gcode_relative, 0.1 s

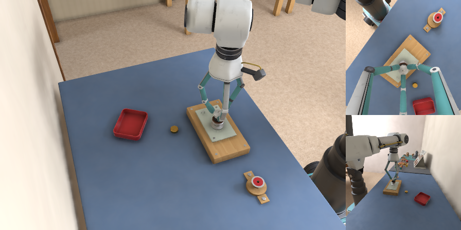R 463 -110 88, 0 0 -100, 96 27 0, 23, tips 0 -18 199, 15 9 199, -16 9 199. Camera 748 445 759, -18 -64 -75, -96 26 0

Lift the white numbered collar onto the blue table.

G91 G1 X1.0 Y0.1 Z11.1 A0.0 B0.0 C0.0 S8.2
